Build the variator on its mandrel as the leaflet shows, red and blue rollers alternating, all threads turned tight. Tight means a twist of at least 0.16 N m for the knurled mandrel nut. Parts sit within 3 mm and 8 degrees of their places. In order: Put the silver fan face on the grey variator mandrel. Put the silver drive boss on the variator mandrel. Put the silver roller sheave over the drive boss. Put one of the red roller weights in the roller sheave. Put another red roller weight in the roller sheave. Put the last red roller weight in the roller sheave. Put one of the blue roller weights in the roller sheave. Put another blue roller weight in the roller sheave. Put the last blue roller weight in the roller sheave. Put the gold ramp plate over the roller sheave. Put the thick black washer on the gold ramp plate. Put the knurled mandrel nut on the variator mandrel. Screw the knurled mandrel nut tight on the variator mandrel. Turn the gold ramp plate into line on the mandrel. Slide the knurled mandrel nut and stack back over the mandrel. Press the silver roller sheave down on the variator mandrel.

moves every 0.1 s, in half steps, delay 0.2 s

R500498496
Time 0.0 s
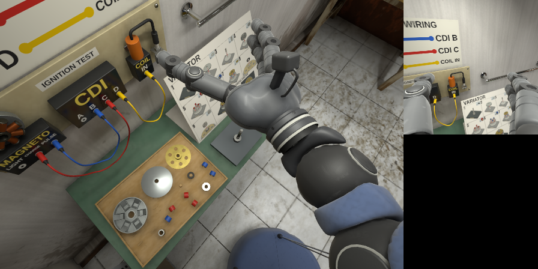C567 R510566318454513588589510545152t500408677i515590678m485590678e597459257

hold
R496498494 B499498500
R492496494 B497497500
R488496495 B495495500
R486496493 B494493500
R479498491 B494492500
R476498493 B493491500
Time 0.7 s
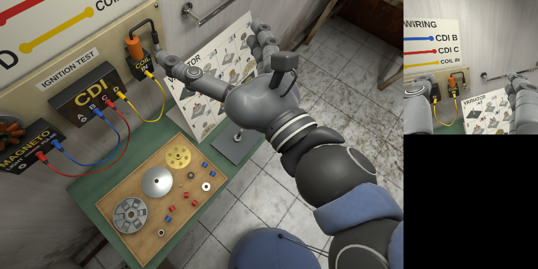C567 R510566318454514588589510545152t500408677i515590678m485590678e598459257

R473498492 B491490500
R473496492 B491489500
R471496490 B490488500
R469498492 B490488499
R469498492 B490488499
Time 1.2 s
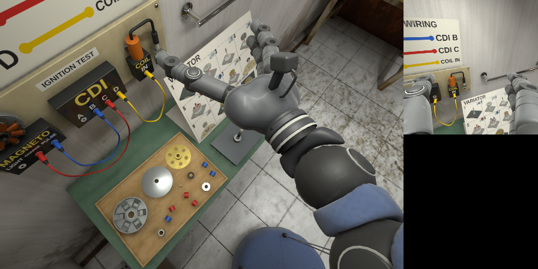C567 R510566318454514588589510545152t500408677i515590678m485590678e600461258

R469498490 B490488500
R469498490e480508495 B490488500
R471496490 B490489500
R473496492 B491489500
R475498491 B492490500
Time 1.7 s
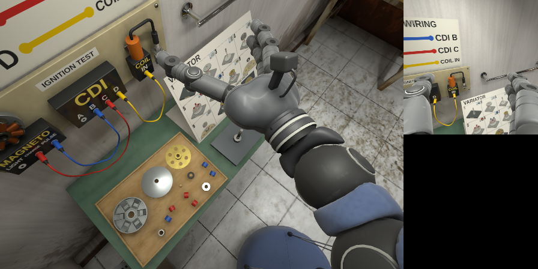C567 R510566319454514588589510545152t500408677i515590678m485590678e603463258

R480498493 B493492500
R482498493 B493493500
R485498491 B495494500
R492496492 B496495500
R494496496
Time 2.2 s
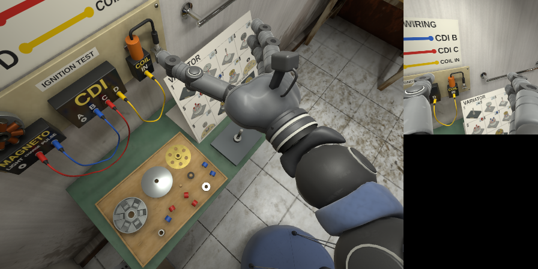C567 R510566319454514588589510545152t500408677i515590678m485590678e606465258

R498498498
R498498496
hold
hold
hold
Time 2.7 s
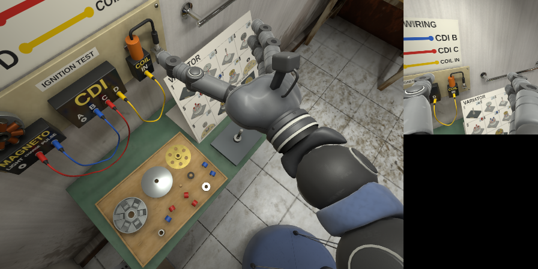C567 R510566319454514588589510545152t500408677i515590678m485590678e607465259

R495512486498492494500
R485530475493484488500
R476552461491474480500
R467572448486464473500e531512586
R461582442484458469500e538522610
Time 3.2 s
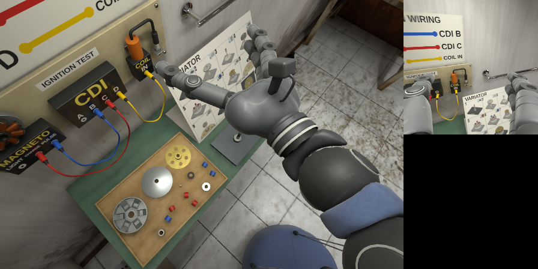C567 R509570316450517585586508550152t500408677i515590678m485590678e609465262

R458584438482456467500e541534628
R456588436480454465500e538546636
R456588436480454465500
R456586436480454465500
R454588435480452465500e509572616
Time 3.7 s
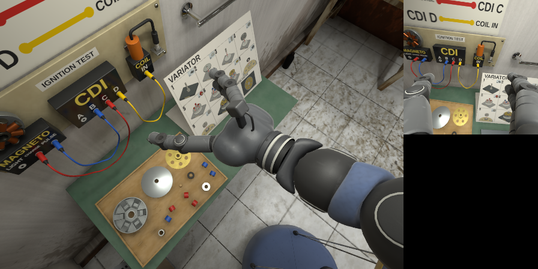C567 R497593301433545559564495577152t500408677i515590678m485590678e616471287

R454586439480454467500e495572594
R455584441482456467500e481578583
R461570448484462473500e475590588
R469556456485468477500e474586578
R480538471489478485500
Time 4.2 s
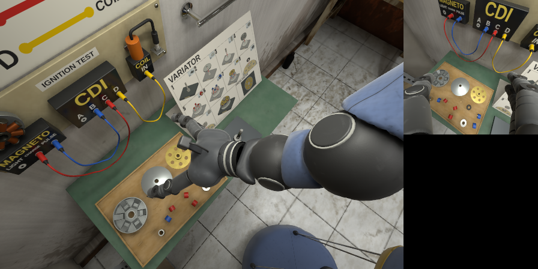C567 R485618285435573523527494596152t500408677i515590678m485590678e614488311

R487524481493486490500
hold
hold
hold
hold
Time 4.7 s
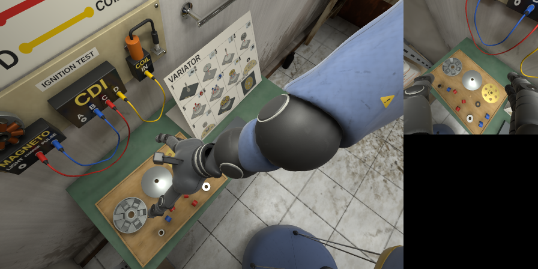C567 R480628277443582506509500600152t500408677i515590678m485590678e609500320

hold
hold
hold
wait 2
R502498494
R502496494
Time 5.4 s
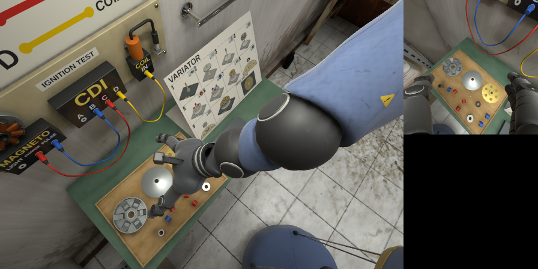C567 R480628278443582505509500600152t500408677i515590678m485590678e609500321

hold
hold
hold
R494518498500496492500t500508500i500492500m500492500
R484540501501494480500t500512500i500488500m500488500
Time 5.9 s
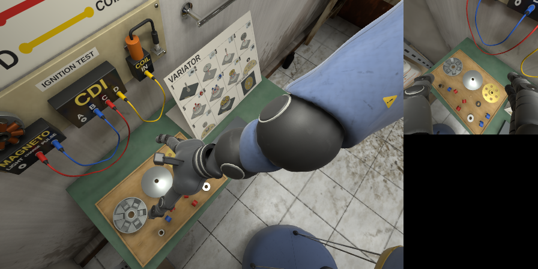C567 R480628277443582505509500600152t500408677i515590678m485590678e609500321

R472570506502490468500t500511500i500489500m500489500
R464592508502488458500t500509499i500490499m500490499e399544458
R463606510501488452500t500507500i500490500m500490500
R462608508501486450500t500506500i500496500m500496500
R468594508501488456500t500504500e385588449
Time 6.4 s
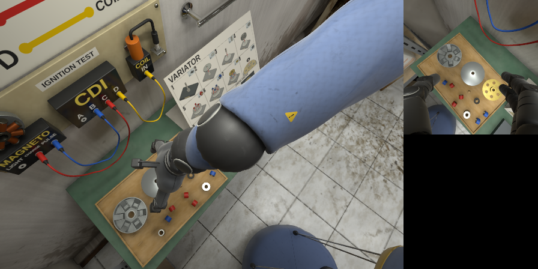C567 R475645279466594502501498600130t500423677i515575678m485575678e594506315

R474572505502490466500t500501501i500495500m500495500e407584457
R484548503503494478500t500498500i500497500m500497500e432560462
R490528499503496488500t500501500i500501500m500501500
R498510498502498494500t500510501i500494501m500494501
R500502498t500503500i500499500m500499500
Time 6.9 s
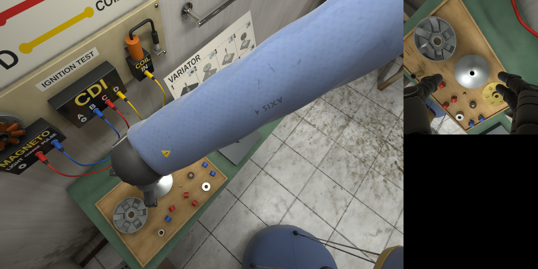C567 R469666281498600500491500600120t500426677i515569678m485569678e568525302

Rt500503500i500496500m500496500
Rt500508500i500493500m500493500
Rt500498499i500502499m500502499
hold
hold
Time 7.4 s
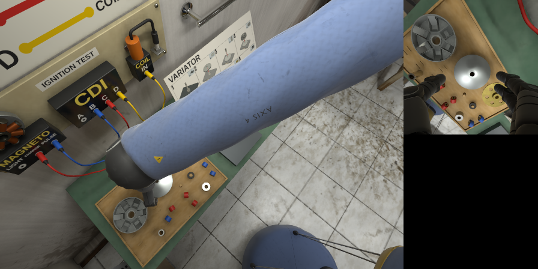C567 R468667281500600500491500600106t500435678i515564679m485564679e565526300

hold
R502514500i500501500
R502532502
R500544502e487548517
R500542500e487558525
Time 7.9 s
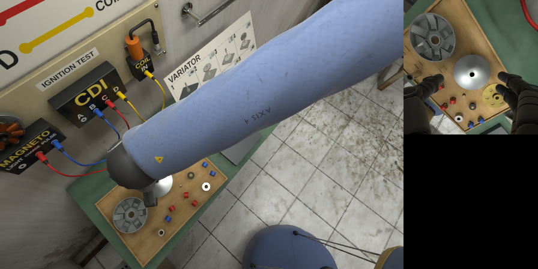C567 R469670282500600501491499600117t500430677i515569678m485568678e565527300

R502532500e489546519
R502520496
R500512496
R500510496
R500508498
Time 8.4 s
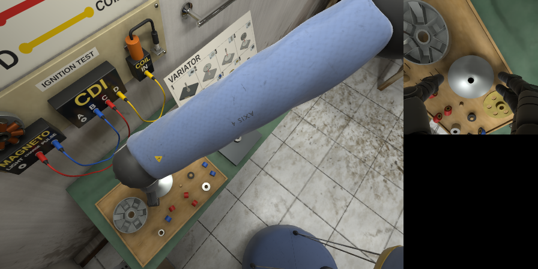C567 R469679282500600500491500600117t500430677i515569678m485568678e563536304

R502506498
R502504498
R500504496
hold
hold
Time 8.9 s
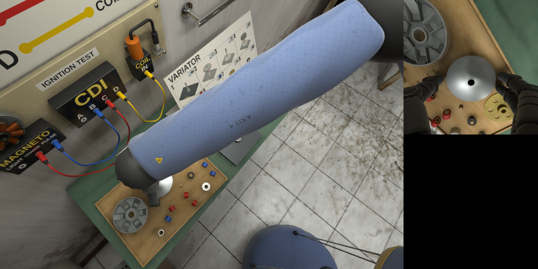C567 R469681282500600500491500600117t500429677i515569678m485568678e562538304

hold
Rt500509500i500491500m500491500
Rt500513500i500487500m500487500
R500502498
Rt500499500i500499500m500499500
Rt500503501i500496501m500495501
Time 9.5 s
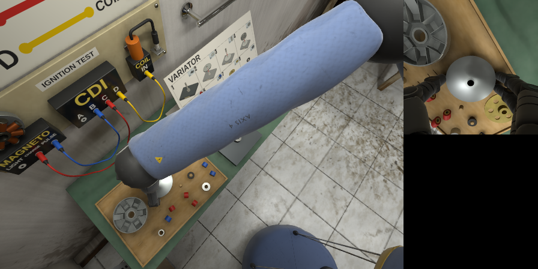C567 R468681282500600500491500600104t500436676i515562678m485563678e562539305

Rt500510501i500491501m500490501
Rt500515501i500488501m500488501
hold
Rt500517500i500486500m500485500
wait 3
R502498496
hold
hold
R500496498
hold
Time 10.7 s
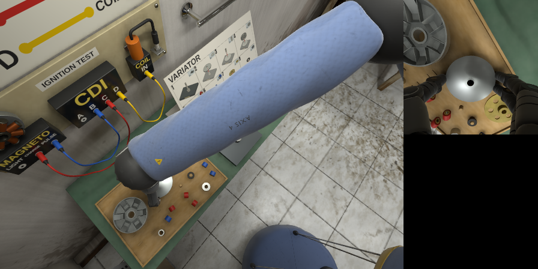C567 R468681282500600501491499600103t500436677i515561678m485561678e562538304

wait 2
R502476498
R506452500502502500500
R526426506502516500500
R553416515500532500500
R584420529500538500500
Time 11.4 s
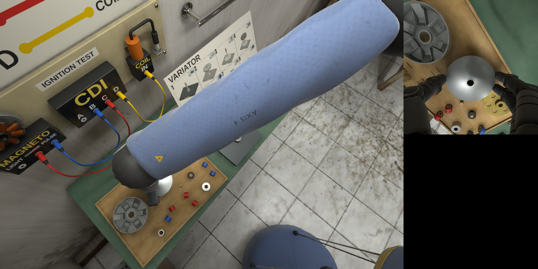C567 R469675282500600501492499600103t500436677i515560678m485561678e564535304

R606442536500538500500
R616454537498538500500
R618460539498538498500
R622466539500540498500e600480566
R622472539500540498500e602482562
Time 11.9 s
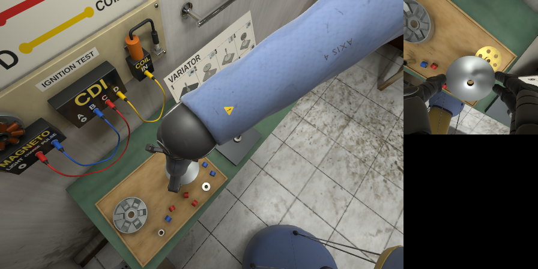C567 R495658291499600501527499596103t500435677i515560678m485561678e586523321

R624478539500540496500e604490562
R625482541498540496500e608498560
R623492541500538498500e609504556
R621496541500536498500e607508550
R604500532500532498500e592510541
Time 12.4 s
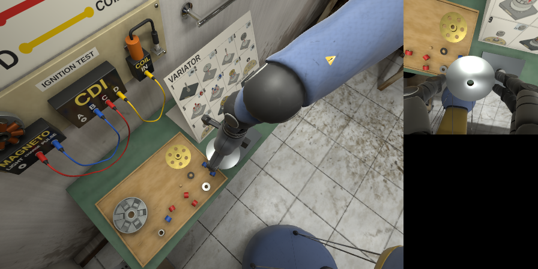C567 R528653302499600501560500580103t500435677i515560678m485560678e615518338

R582502525500526498500e574512532
R555500517500518498500e549510519
R535500510500510498500
R514498503500504498500
R504498498
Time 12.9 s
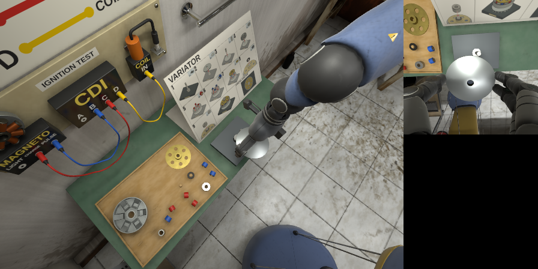C567 R550653309500600501577500564103t500435677i515560678m485560678e639520348

hold
hold
hold
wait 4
R493498510500500498500
R483500525
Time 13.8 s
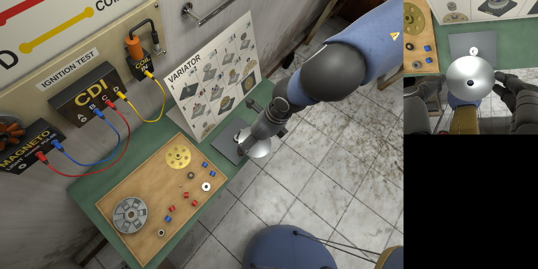C567 R551654310500600500578499563103t500435677i515560678m485560678e640520349

R472502540498500498500e495540520
R467504548496500498500e493550524
R472512544e489536515
R480514531500500498500
R489514515
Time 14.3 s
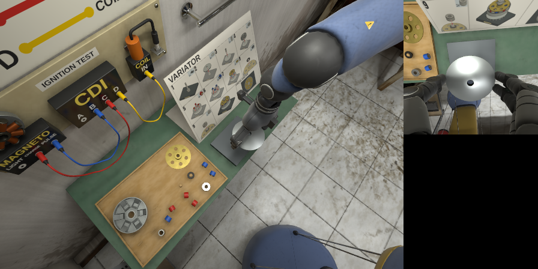C567 R546655318502600498578499563103t500435677i515560678m485560678e639526352

R494510504
R498506500
hold
hold
hold
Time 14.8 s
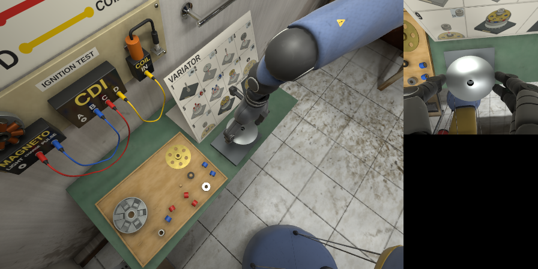C567 R543659323503600498578499563103t500435677i515560678m485560678e636529352

hold
R500496496
R500498496
R500502496
R500504498
R500504498
R500504496
R500506496
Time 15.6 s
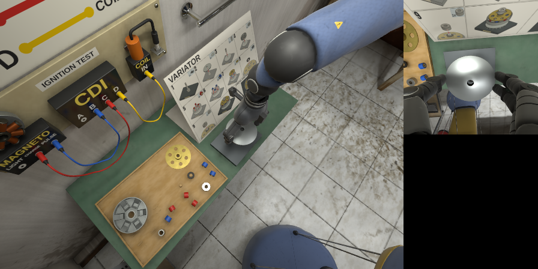C567 R543660323503600498578499563103t500435677i515560678m485560678e635530353

R500504496
hold
hold
hold
R500514498
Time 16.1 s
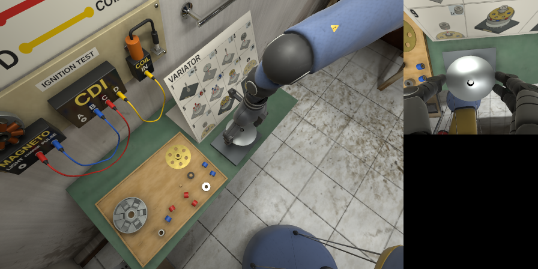C567 R543662323503600498578499563102t500436677i515560678m485561678e635531353

R500532498
R500546498
R500548496
R500546496e486530507
R500542496
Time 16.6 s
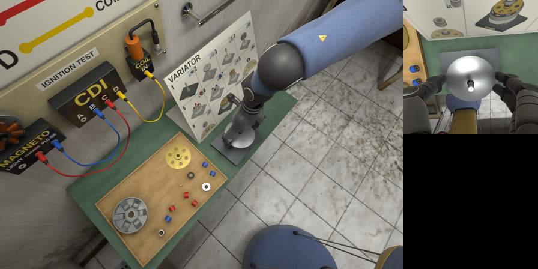C567 R543670323504600498578498563102t500436677i515560678m485561678e633535354

R500530496
R498516498e503532514
hold
R500500496
hold
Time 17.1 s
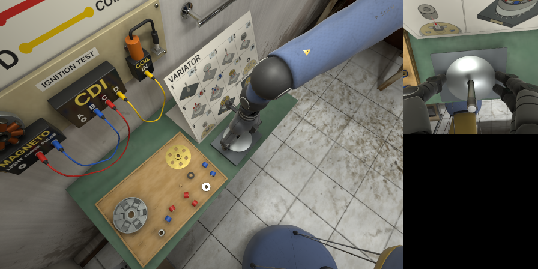C567 R543679323503600498578499563102t500436677i515561678m485561678e631541356

hold
R500496498
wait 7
Rt500515500i500487500m500487500
Rt500507500i500494500m500494500
Rt500499500i500501500m500501500
Rt500498500i500502500m500502500
Rt500497500i500503500m500503500
Rt500497500i500503500m500503500
Rt500496500i500505500m500505500
Rt500498500i500504500m500504500
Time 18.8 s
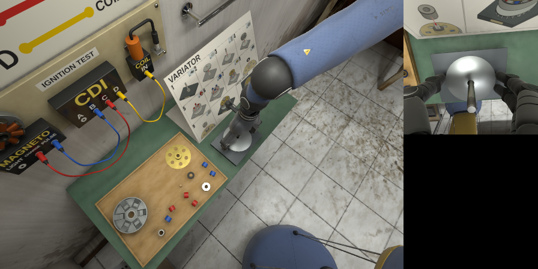C567 R543679323503600498578499563107t500433677i515563678m485563678e631542356

Rm500502500
hold
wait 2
R502476498t500507500i500495500m500495500
R500450496t500513500i500488500m500488500
R500414496i500488500m500488500
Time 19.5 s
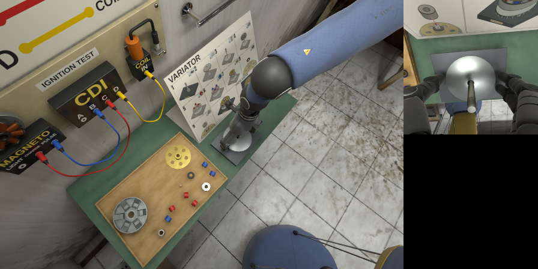C567 R543679323503600498578499563114t500431677i515567678m485567678e631542356

R498394492502498504500i500488500m500488500e529444486
R482400471513490517500t500504500i500488500m500488500
R463422444526480531500t500503500i500488500m500488500
R443456417532476536500t500505500i500488500m500488500
R426480398530476538500t500508500i500488500m500488500e438476469
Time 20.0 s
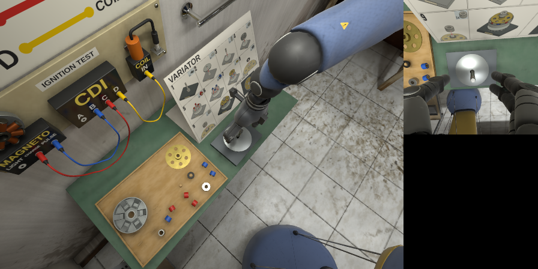C567 R541658321497600502576501565086t500444677i515552678m485552678e637530353

R419496388526476535500t500511500i500488500m500488500e412484461
R419500388524476531500t500512500i500488500m500488500e397492454
R417504389517478521500t500512500i500488500m500488500e387498446
R418508393511482511500t500512500i500494500m500490500e387504442
R416514395504484502500t500512500i500495500m500495500e390512440
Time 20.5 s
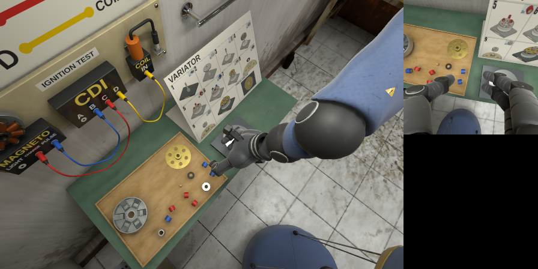C567 R521652296464590523558502581056t500456677i515534678m485534678e618522343

R418522395498484492500t500505500i500499500m500499500e394520438
R416524395493486482500t500504499i500494499m500496499e398526436
R414528395489490475500t500504500i500497500m500499500e398536434
R416534401482492465500t500505499i500498500m500498500e400546432
R419534407480494461500t500510497i500495498m500494498
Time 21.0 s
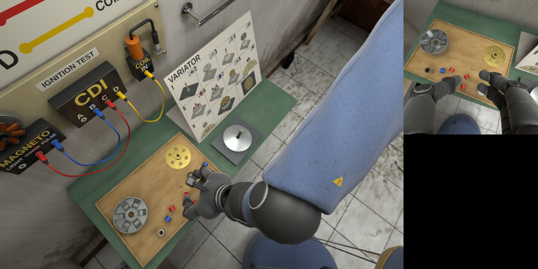C567 R498656268463591520546499589034t500469677i515526678m485525678e587524324

R429530418482496463500t500501500i500499500m500499500
R444526433484496469500t500504499i500496499m500497499
R461516452489498479500t500498501i500503501m500503501
R478508471493498488500t500499501m500503501
R491502486i500503501
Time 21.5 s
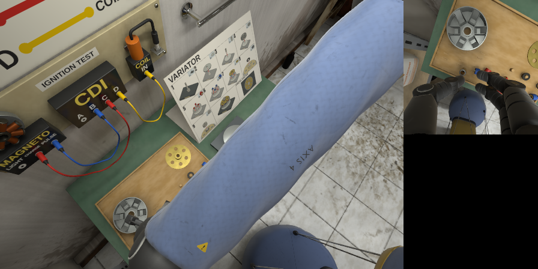C567 R480665246492600505541499591023t500476675i515522677m485521677e562537303

hold
R500498498
hold
hold
hold
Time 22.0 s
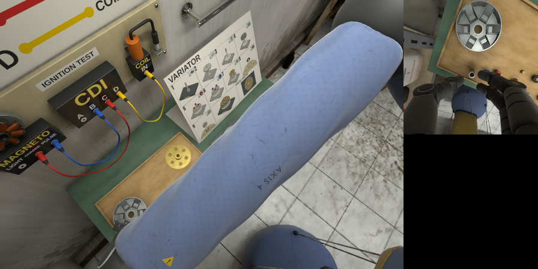C567 R475667241500600500540500592027t500475676i515524678m485524678e558539299

R500514500
R500532500
R500544498
R500548498
R502538498
R502524498
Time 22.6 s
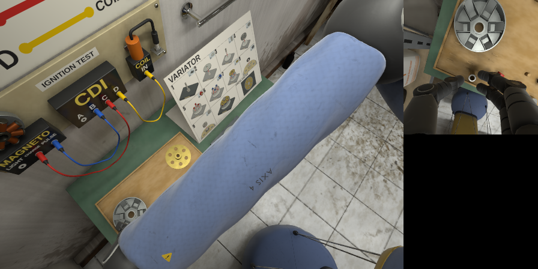C567 R475673241500600500540500592027t500475676i515524678m485524678e557543299

R502508498
hold
hold
Rt500505500i500495500m500495500
hold
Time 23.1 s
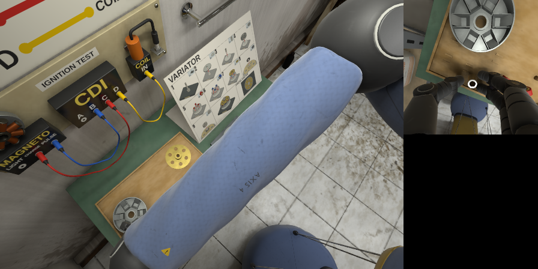C567 R475679241500600500540500592027t500475676i515524678m485524678e555547299

Rt500505500i500495500
Rt500505500i500495500m500495500
Rt500505500i500495500m500495500
Rt500505500i500495500m500495500
Rt500502500i500495500m500495500
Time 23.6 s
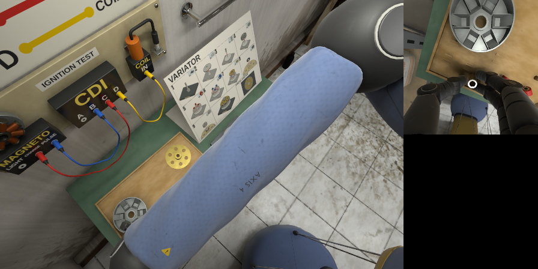C567 R475679241500600500540500592014t500481676i515518678m485518678e555547299

Rt500499500i500498500m500501500
Rt500504499i500498499m500497499
R500500498t500509497i500496498m500495498
hold
Ri500495498m500494498
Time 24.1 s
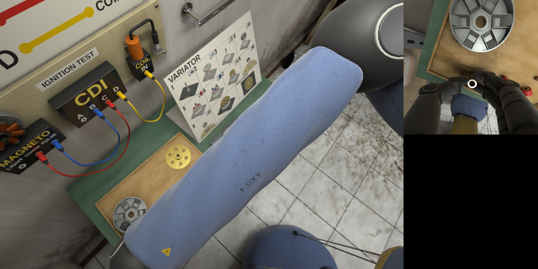C567 R475679241500600500540500592011t500482677i515514678m485516678e555547299

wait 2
R502476498m500494498
R504450502500502500500
R521426519500508500500
R541412544500516500500
R562418567500518500500t500508497i500494498m500493498e570448564
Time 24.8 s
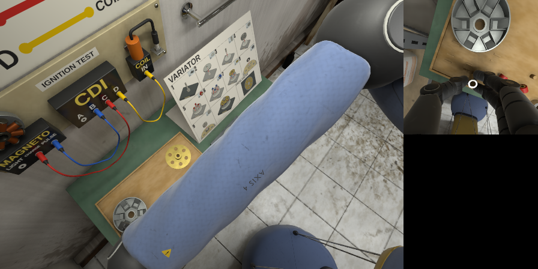C567 R475675241499600500540500591008t500484677i515514678m485515678e557544300

R577432584500518498500t500509496i500493497m500492497e582454575
R585442591500518498500e591464581
R583448591500518498500m500492497e595468579
R585454593500520498500
R588464595500520498500
